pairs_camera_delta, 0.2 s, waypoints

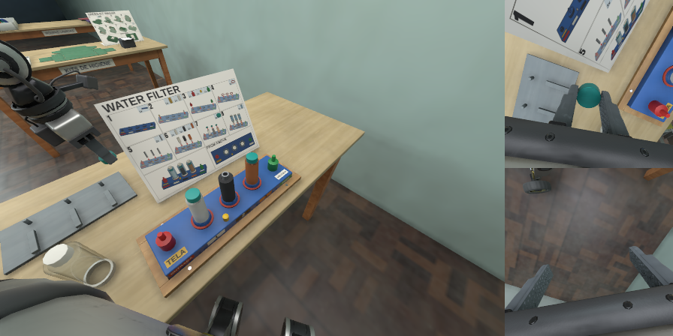R 491 100 230, 0 69 72, 17 -71 68, 110. L -348 -31 414, 9 58 81, 82 41 -39, 31. Base. Head 15 46. Camera 463, 0 -70 -72

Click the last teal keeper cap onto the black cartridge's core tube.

R: position x=+0 y=+0 z=+0 rotation rx=-0.1 ry=+0.0 rz=-0.5 | L: position x=+118 y=+13 z=-9 rotation rx=+2.7 ry=+8.4 rz=+4.7 grip=-13 | base forward=+0 left=+0 turn_left=+0.0 | head pan=-0.9 tilt=-0.6
